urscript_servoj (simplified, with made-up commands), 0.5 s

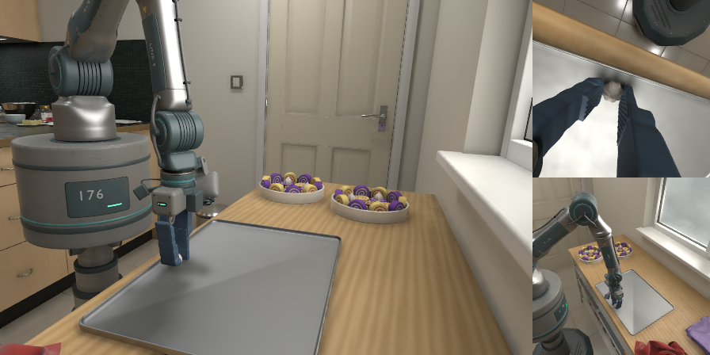R joints -12 47 121 0 13 -28, 463 94 18, -1 0 -100, -65 76 0, 25. Torso joints 231. Base. Camera 1081 -135 335, -79 56 -23, 57 82 3
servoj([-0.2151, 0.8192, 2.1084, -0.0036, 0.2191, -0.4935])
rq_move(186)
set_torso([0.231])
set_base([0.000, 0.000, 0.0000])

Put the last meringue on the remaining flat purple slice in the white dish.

servoj([-0.2382, 0.6713, 2.1535, -0.0046, 0.3215, -0.4960])
rq_move(189)
set_base([0.000, 0.000, -0.0001])
